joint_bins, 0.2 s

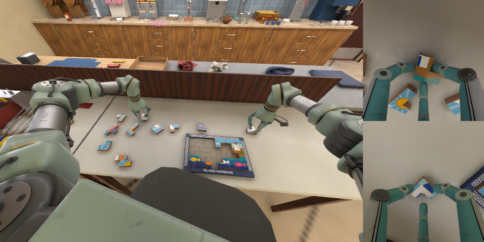R joints 84 23 -97 49 -117 94 65, 648 -236 45, 0 0 -100, -39 92 0, 42, tips 0 -29 146, 25 15 147, -25 14 146. L joints 84 56 -104 76 -112 83 -37, 529 441 18, 0 0 -100, 83 -55 0, 43, tips 0 29 146, 25 -15 147, -26 -15 147. Torso joints 356. Base. Head 19 48. Camera 102 27 589, 63 21 -75, 32 -95 0

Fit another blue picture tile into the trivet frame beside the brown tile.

128 128 128 128 128 128 128 76 128 128 128 128 128 128 128 128 128 128 128 128 128 128 128 128 63 128 124 128 125 129 128 131 129 128 128 128 128 128 128 128
